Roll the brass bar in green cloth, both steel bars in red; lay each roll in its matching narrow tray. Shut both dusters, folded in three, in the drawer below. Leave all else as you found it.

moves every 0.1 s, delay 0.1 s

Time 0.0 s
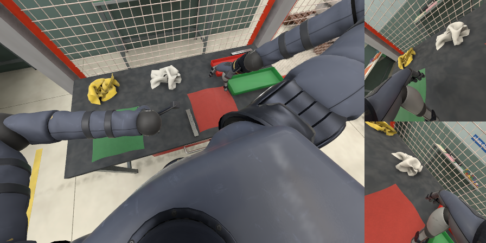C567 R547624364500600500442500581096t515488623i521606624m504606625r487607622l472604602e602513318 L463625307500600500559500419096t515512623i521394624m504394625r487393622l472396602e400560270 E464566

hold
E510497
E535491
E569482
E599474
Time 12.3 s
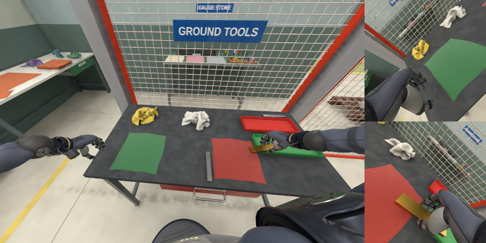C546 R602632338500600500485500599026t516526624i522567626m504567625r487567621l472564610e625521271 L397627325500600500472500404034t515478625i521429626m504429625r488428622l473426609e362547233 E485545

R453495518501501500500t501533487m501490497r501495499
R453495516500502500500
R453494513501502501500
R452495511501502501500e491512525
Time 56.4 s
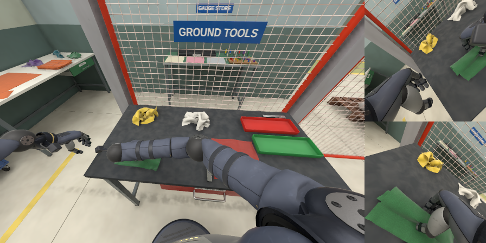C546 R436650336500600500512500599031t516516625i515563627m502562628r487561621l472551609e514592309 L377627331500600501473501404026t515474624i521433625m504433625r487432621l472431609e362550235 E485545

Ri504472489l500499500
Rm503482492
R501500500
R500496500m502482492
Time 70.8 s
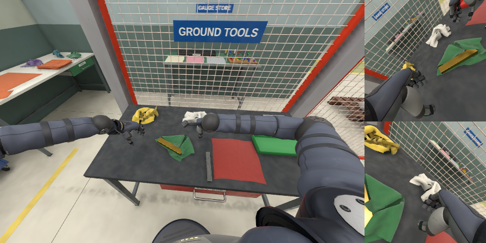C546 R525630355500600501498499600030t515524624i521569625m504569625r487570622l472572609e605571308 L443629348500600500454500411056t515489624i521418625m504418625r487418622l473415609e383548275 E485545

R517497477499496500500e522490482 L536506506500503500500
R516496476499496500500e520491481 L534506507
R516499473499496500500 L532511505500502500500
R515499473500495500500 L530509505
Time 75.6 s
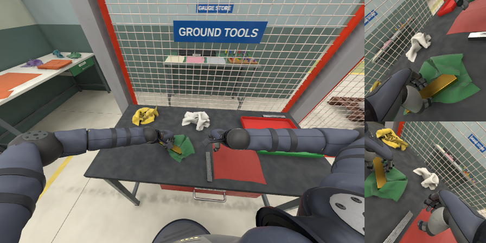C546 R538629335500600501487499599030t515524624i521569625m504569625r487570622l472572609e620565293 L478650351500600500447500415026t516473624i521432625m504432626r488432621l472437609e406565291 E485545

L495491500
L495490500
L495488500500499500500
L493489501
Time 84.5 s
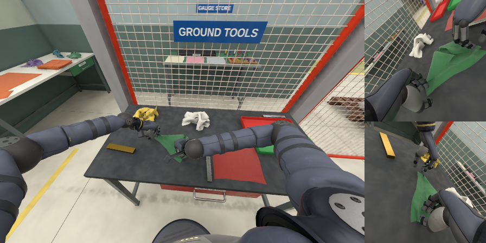C546 R496643331501600500455500589012t516536622i521562624m504564625r487566622l472568609e586581317 L456643362500600500426500433022t515471624i521435625m504433625r488434622l472432609e397565285 E485545

R496506500500484500500 L506507506501501500500t499505501i500497501m500500501
R495508500500486500500 L506507506
R495509501500488501500 L506508505t499507502m500499501
R496509501500488501500 L505508505t500503501
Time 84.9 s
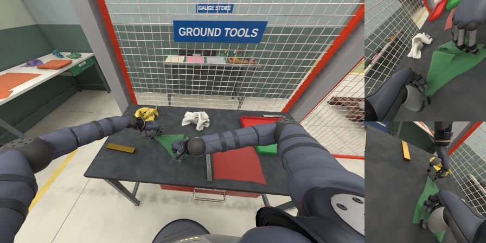C546 R493647332500600500433500575022t515529624i521565625m504565625r487566622l472568609e588579316 L459647365500600500425500434020t515470624i521436625m504435625r488434622l472432609e402569288 E485545

R498509500500489500500 L503508503
R499508500500494500500 L502507501
R500507500 L500506501500500500500
R500505499 L499504500e502501501
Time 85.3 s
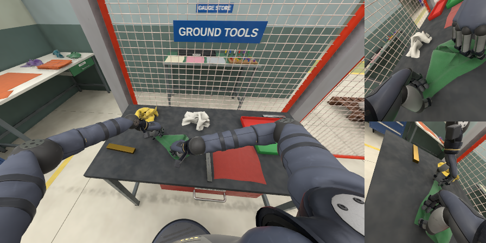C546 R492650332500600500425500566022t515528624i521565625m504565625r487566622l472568609e588579316 L460650366500600500425500434022t515472624i521435625m504435625r488434622l472432609e404572288 E485545

R500503499 L500503499e501499501
R500502500 L501502500e501501500
Le501500500
Rt501500500 L500501500
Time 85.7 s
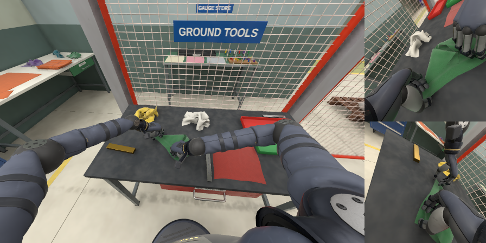C546 R492652332500600500425500566022t514528624i521565625m504565625r487566622l472568609e588580316 L460652366500600500425500434022t515472624i521435625m504435625r488434622l472432609e405572289 E485545

Li500499500
hold
Lm500499500
Rt500504500i500496500m500495500r500495500l500495500 Lt500495500i500504500m500505500r500505500l501506500
hold
Ri500496500m500495500r500494500l500495500 Lr500505500l500506500
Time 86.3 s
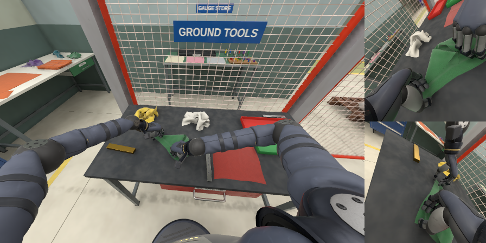C546 R492652332500600500425500566016t515531624i521562625m504562625r487562622l472564609e588580316 L460652366500600500425500434016t515469624i521438625m504438625r488437622l473436609e405572289 E485545

Rt500503500i500496500m500495500r500494500l500495500 Lt500496500i500504500m500505500r500505500l500506500
Rt500503500i500496500m500495500r500495500l500495500 Lt500496500i500504500m500505500r500505500l500506500
Rt500503500i500496500m500495500r500494500l500495500 Lt500496500i500504500r500505500l500506500
Rt500504500i500496500m500495500r500494500l501495500 Lt500495500i500504500m500505500r500505500l500506500
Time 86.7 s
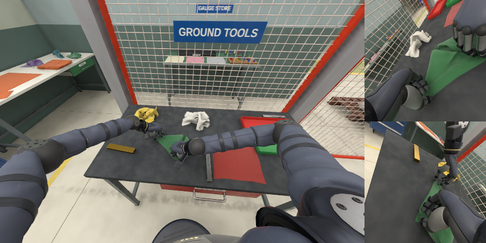C546 R492652332500600500425499566009t515534624i521558625m504557625r487557622l472559609e588580316 L460652366500600500425500434008t515466625i521441625m504443625r488442622l472442610e405572289 E485545

Ri500496500m500495500r500494500l501495500 Lt500495500i500504500m500505500r500505500l500506500
Rt500504500i500496500m500495500r500494500l500495500 Lt500494500i500504500m500505500r500505500l500506500
Rt500504500i500495500m500494500r500495500l500495500 Lt500494500i500505500m500505500r500506500
Rt500504500i500495500m500494500l500495500 Lt500493500i500505500m500505500r500506500
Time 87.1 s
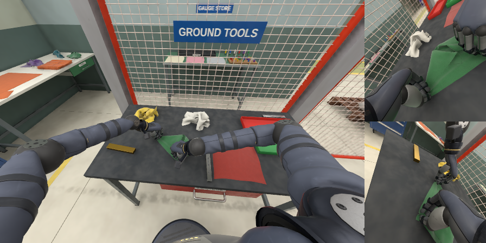C546 R492652332500600501425499566000t515538624i521553625m504551626r487549622l472553609e588580316 L460652366500600500425500434000t515461625i521446626m504449625r488449622l472450610e405572289 E485545

Rt500504500i500495499 Lt500493499i500506499
Rt500506500i500494499 Lt500493499i500506499
Rt500507500m501498499 Lt501490496i499506498m500503498
Rt501510497i499494498m501496498 Lt502477490i499512495m501506496
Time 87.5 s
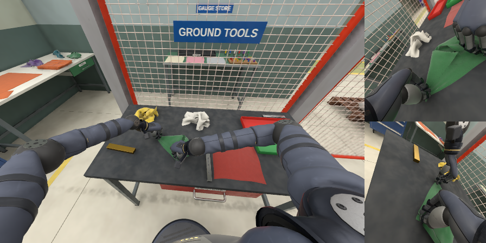C546 R492651332500600501425499566000t515538625i521552626m503549627r487547622l472549609e588580316 L460651366500600500425500434000t515458626i521449626m504452626r488453622l472451610e405572289 E485545

Rt503523490i498486495m501492496 Lt504464483i498520491m501510495
Rt504535482i498479491m501488494 Lt504464482i497521490m501510495
Rt505538480i498478490m501488493
hold
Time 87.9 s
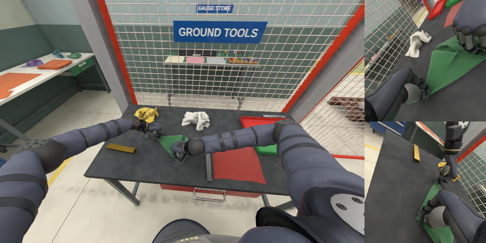C546 R492651332500600501425499566000t514539625i520551626m504549626r487547622l472549609e588580316 L460652366500600500425500434000t514448623i522448626m504455624r488453622l472451610e405572289 E485545

Rt505537480
Rm499488493
Lt504471483
hold
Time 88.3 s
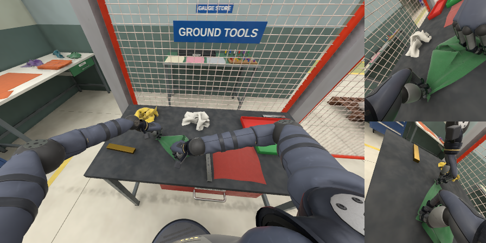C546 R492651332500600501425499566000t515539625i522550626m505549626r487547622l472549609e588580316 L460652366500600500425500434000t516448623i524448626m505455624r488453622l472451610e405572289 E485545

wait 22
L500499500
L500497500
L500494500
Rt505536481 L500492500
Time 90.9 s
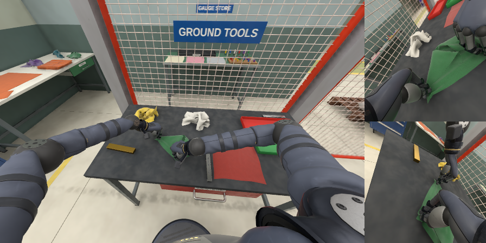C546 R492652332500600500425499566000t515540625i522550626m504549626r487547622l472549609e588580316 L460651366500600500425500434000t516448623i524448626m505456624r488453622l472451610e404572289 E485545

L500493501
L500495501
hold
Lt499509501i497502499m499494501r500496500l500496500
